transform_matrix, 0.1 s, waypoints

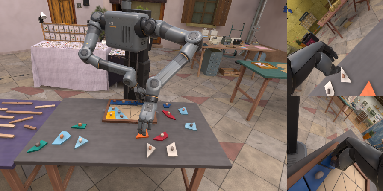R 153 214 42, 0 0 -100, -76 65 0, 11, tips 16 31 123, 25 59 124, 6 59 124, -14 43 56. L 533 440 149, 1 0 -100, -95 -30 -1, 27, tips 17 -25 124, 25 -69 125, 6 -68 124, -13 -40 66. Base. Camera 1073 706 674, -77 -40 -49, -49 87 6
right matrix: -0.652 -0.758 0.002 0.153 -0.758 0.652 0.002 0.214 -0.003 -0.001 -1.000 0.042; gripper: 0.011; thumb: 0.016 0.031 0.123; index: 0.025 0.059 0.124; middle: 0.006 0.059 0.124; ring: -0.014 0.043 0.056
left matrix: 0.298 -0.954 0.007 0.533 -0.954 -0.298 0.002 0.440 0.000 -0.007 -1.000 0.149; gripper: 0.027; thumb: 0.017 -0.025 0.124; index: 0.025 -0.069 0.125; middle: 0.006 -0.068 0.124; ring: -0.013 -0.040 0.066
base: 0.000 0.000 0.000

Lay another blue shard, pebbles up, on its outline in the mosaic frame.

right matrix: -0.665 -0.747 -0.001 0.153 -0.747 0.665 0.001 0.209 0.000 0.001 -1.000 0.036; gripper: 0.000; thumb: 0.017 0.044 0.119; index: 0.025 0.053 0.122; middle: 0.006 0.053 0.121; ring: -0.013 0.042 0.056
left matrix: 0.298 -0.954 0.007 0.533 -0.954 -0.298 0.002 0.438 0.000 -0.007 -1.000 0.149; gripper: 0.028; middle: 0.006 -0.070 0.124
